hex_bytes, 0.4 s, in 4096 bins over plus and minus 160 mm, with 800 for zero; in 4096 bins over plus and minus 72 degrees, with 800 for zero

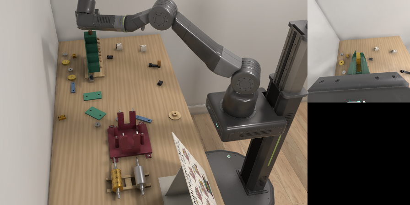R -312 804 1491, -13 71 70, 98 0 18, 12. Base. Camera 1097, 1 67 74, 100 -2 0

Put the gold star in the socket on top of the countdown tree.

8017F8849800800800EA9800800800
